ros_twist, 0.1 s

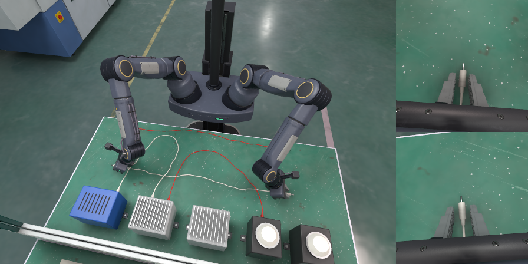R 518 -383 17, 0 -60 -80, -100 0 -1, 26. L 517 394 16, 0 60 -80, 100 0 0, 21. Base. Camera 893 97 950, -55 -12 -82, -18 98 -2

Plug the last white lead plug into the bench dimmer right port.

right_twist: {linear: {x: 0.000, y: 0.000, z: 0.000}, angular: {x: 0.00, y: 0.00, z: 0.00}}
right_gripper: {position: 0.000}
left_twist: {linear: {x: 0.000, y: 0.000, z: 0.000}, angular: {x: 0.00, y: 0.00, z: 0.00}}
left_gripper: {position: 0.000}
cmd_vel: {linear: {x: 0.000, y: 0.000}, angular: {z: 0.00}}
